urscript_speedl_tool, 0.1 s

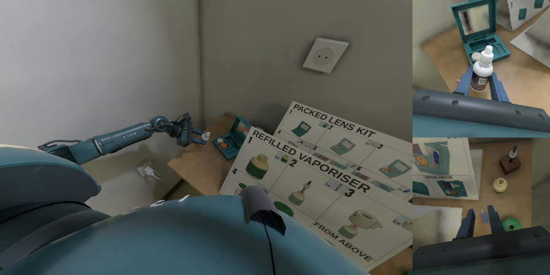R 557 462 23, 19 85 49, 92 3 -40, 28. L -18 497 427, 79 59 17, 3 23 -97, 35. Base. Head 17 49. Camera 578, 0 75 66, 100 0 0

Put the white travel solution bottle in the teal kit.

speedl(in_tool([-0.096, -0.015, 0.127, 0.15, 0.17, -0.34]), a=5) # right
rq_move(190) # right
speedl(in_tool([0.049, -0.024, 0.048, -0.19, -0.42, 0.49]), a=5) # left
rq_move(253) # left
set_base([0.000, 0.000, 0.00])
set_head([0.00, 0.00])
